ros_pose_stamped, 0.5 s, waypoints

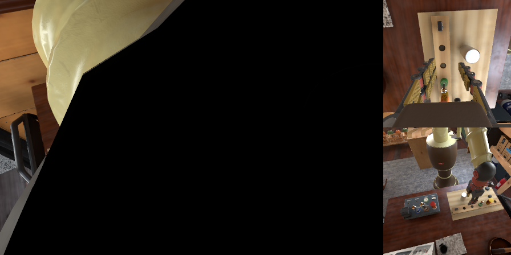R 703 297 172, -1 -1 -100, -96 -30 1, 52. Camera 381 184 707, 42 -17 -89, -19 -98 10
pose: {position: {x: 0.7035, y: 0.2974, z: 0.1718}, orientation: {x: 0.805, y: -0.593, z: 0.000, w: 0.004}}
gripper: {position: 0.0521}

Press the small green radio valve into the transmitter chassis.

pose: {position: {x: 0.6843, y: 0.4139, z: 0.1507}, orientation: {x: 0.805, y: -0.593, z: -0.002, w: 0.002}}
